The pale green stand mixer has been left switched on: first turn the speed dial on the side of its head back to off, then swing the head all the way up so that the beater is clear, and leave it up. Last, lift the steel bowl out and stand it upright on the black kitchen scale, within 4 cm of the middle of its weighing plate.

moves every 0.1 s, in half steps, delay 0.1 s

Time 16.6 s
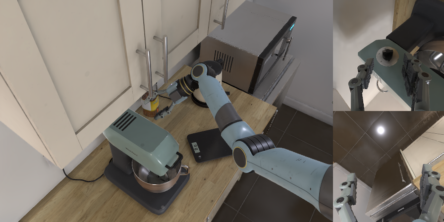C550 R682716436501600500402500479104e697684362 L480698418423562489560567457054e556666350

L457532495
L469524496
L476518497
L480514497500500500497
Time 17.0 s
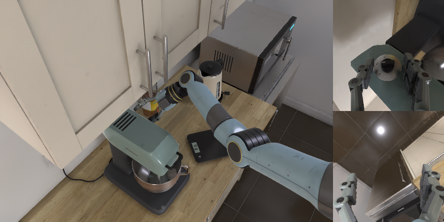C550 R682716436501600500402501479104e697684362 L471705417423562489560567457054e552661352

L490506498
hold
hold
hold
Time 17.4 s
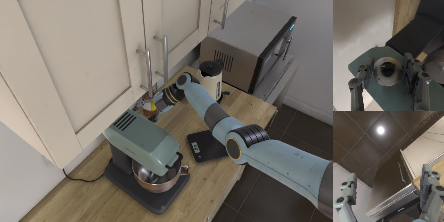C550 R682716436501600500402501479104e697684362 L469706416423562489560567457054e550659353

hold
L500500500500500500460
L500500500500500500460
L500498500500500500460
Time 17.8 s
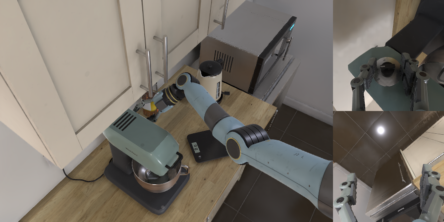C550 R682716436501600500402501479104e697684362 L469706416423562489560567457040e550659353

L499498498500502500467
hold
L501500497
L501500497498500501500
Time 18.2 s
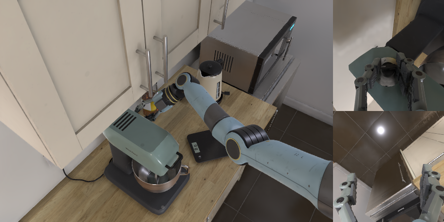C550 R682716436501600500402501479104e697684362 L469706417423563489560567457028e550659353

hold
hold
L501500497504502507500
L501500497509502513500
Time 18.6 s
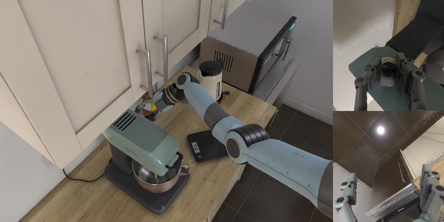C550 R682716436501600500402501479104e697684362 L469706417422562489560568458028e550658353

L501500497513502520500
L503500496517502525500
L503500496518502527500
L503500496518502527500
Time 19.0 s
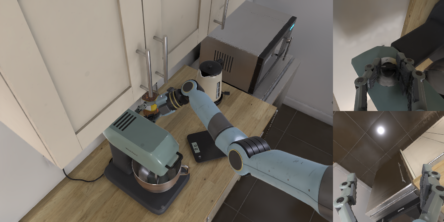C550 R682716436501600499402501479104e697684362 L469706417413550496548581467028e553666348

L503500496517502529500
L503500496517500529500
L503500496516500528500
L503500496516502528500
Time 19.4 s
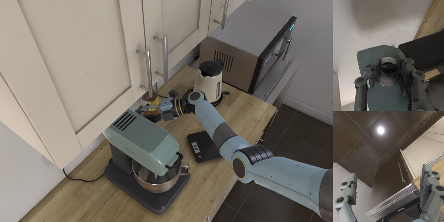C550 R682716436501600499402501479104e697684362 L469706417406533501532592479028e556671345

L503500496516502528500
L503500496515502526500
L503500496511500521500
L504500498506500517500
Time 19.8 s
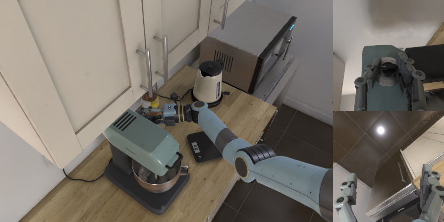C550 R682716436501600500402501479104e697684362 L469705417401512504511599494028e557672346

L504502498503502510500
hold
hold
L501502497498500501521
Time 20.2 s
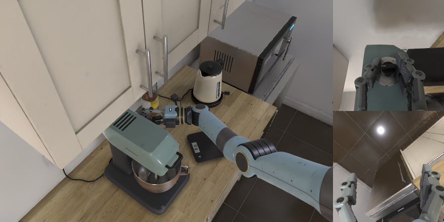C550 R682716436501600500402501479104e697684362 L469705417400506505506600496028e558669348

hold
hold
L502498499
hold
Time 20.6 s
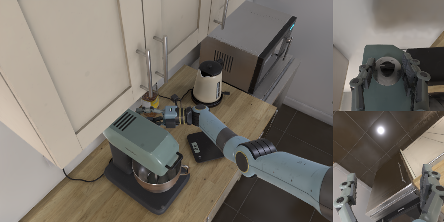C550 R682716436501600500402500479104e697684362 L469706417400506505506600496049e558669348

hold
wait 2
L519498502
L540496504
L558496504
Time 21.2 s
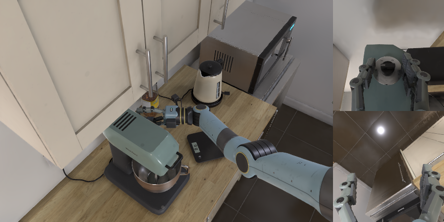C550 R682716436501600500402501479104e697684362 L471706417400506505506600496049e559670348

L569494503
L570496487499500498500
L565496469499500494497
L566496453499500494500
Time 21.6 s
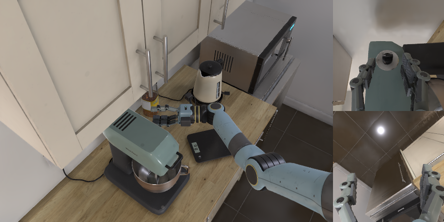C550 R682716436501600499402501479104e697684362 L485705417400507505507600495049e567679341

L567496443497500495496
L571496432496500493500
L572494425495500491500
L573492415495500489500
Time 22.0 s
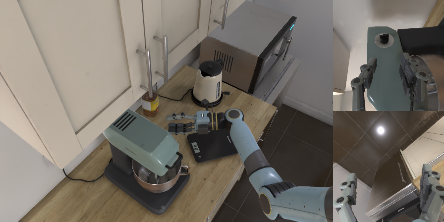C550 R682716436501600499402500479104e697684363 L500704406401514506514599493045e576691325

L569492406495502489497
L557490397494502492500
L544490392494502492500
L525490400492502493500
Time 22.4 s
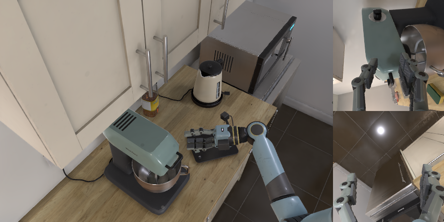C550 R682716436501600499402500479104e697684363 L515703386403523508522597489042e588698304

L510490410492504493500
L499494433493504495500
L495496455494504496500
L495498478495502498500
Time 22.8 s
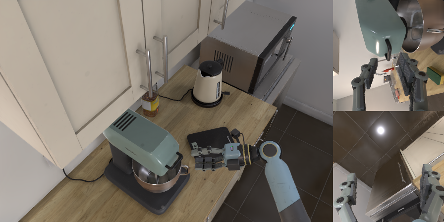C550 R682715436501600499402500479104e697684363 L519701367405529511527595482042e591699285

R500500500
hold
hold
L486504503500500500497
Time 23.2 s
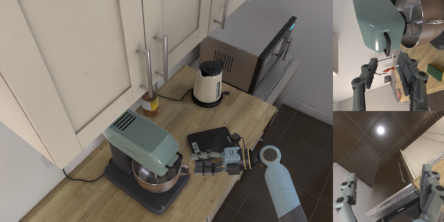C550 R682716436501600500402501479104e697684362 L519701365405530511528594480042e589699281

L471510506500500500493
L459516508
L454516508500500500497
L461512507
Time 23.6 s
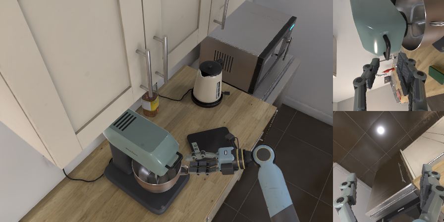C550 R682716436501600500402500479104e697684362 L515703365405530511528594480035e582699282

L469510505
L474508502
L479506502
hold
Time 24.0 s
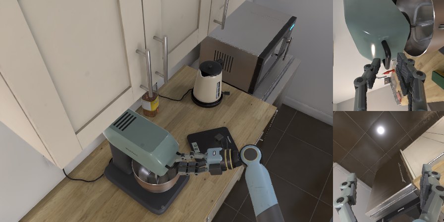C550 R682716436501600500402500479104e697684362 L505706367405530511528594480031e573698282

L497500499500500500497
hold
L502500499500500500471
L500500500
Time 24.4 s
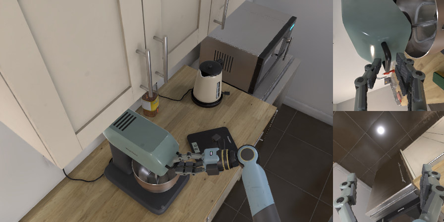C550 R682716436501600500402501479104e697684362 L504706367405530511528594480028e571697282

hold
hold
hold
hold
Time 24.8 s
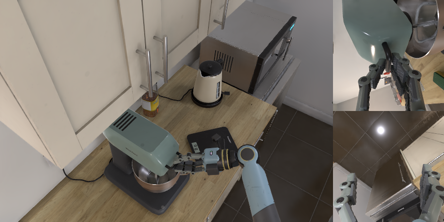C550 R682716436501600500402501479104e697684362 L504706367405530511527594480010e571697283

hold
hold
L498482501
L493458504
L483426511
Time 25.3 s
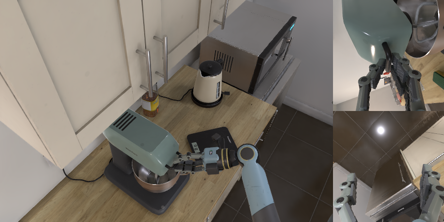C550 R682716436501600499402501479104e697684362 L504704367406532510529593480010e570697283

L475406517
L467404524
L463402528
L456406532
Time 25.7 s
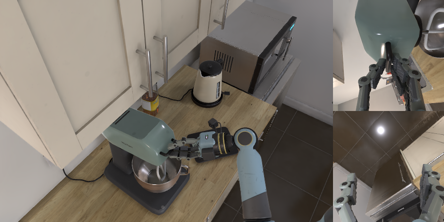C550 R682716436501600500402500479104e697684362 L500689370406532510529593480010e561695289

L452410534
L448418538
L444424540
L448438535
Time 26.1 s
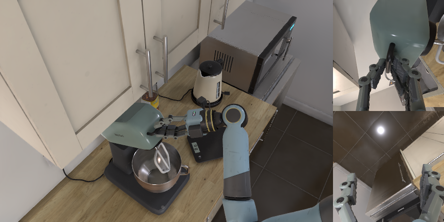C550 R682716436501600500402500479104e697684362 L490671378406532510530593480010e546688300

L456450532
L465462524
L473472518
L480478513
